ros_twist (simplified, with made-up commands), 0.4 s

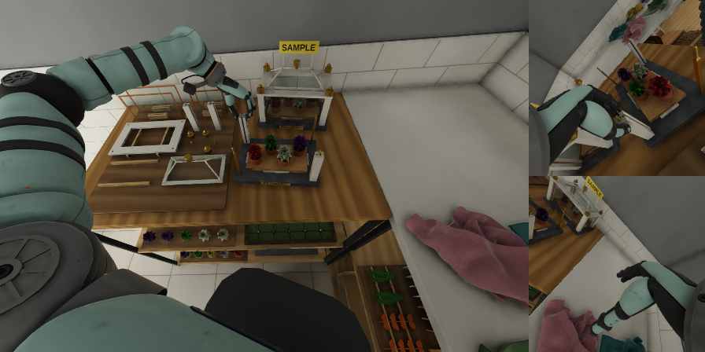R 427 -300 287, 0 0 -100, 98 20 0, 81, tips 13 -10 103, 18 89 104, 3 90 105. L 559 265 132, -4 -4 -100, -28 96 -3, 17, tips 12 -23 105, 20 -53 106, 5 -53 105. Base. Head 20 47. Camera 157 27 490, 50 23 -83, 34 -94 -6

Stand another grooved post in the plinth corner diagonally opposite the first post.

right_twist: {linear: {x: 0.000, y: 0.000, z: 0.000}, angular: {x: 0.00, y: 0.00, z: 0.00}}
right_gripper: {position: 0.081}
right_thumb: {thumb_x: 0.000, thumb_y: 0.000, thumb_z: 0.000}
right_index: {index_x: 0.000, index_y: 0.000, index_z: 0.000}
right_middle: {middle_x: 0.000, middle_y: 0.000, middle_z: 0.000}
left_twist: {linear: {x: 0.000, y: -0.001, z: -0.014}, angular: {x: 0.00, y: 0.00, z: 0.00}}
left_gripper: {position: 0.023}
left_thumb: {thumb_x: 0.000, thumb_y: 0.016, thumb_z: 0.001}
left_index: {index_x: 0.000, index_y: -0.013, index_z: 0.001}
left_middle: {middle_x: 0.000, middle_y: -0.012, middle_z: 0.001}
cmd_vel: {linear: {x: 0.000, y: 0.000}, angular: {z: 0.000}}
head: {pan: 0.00, tilt: 0.00}
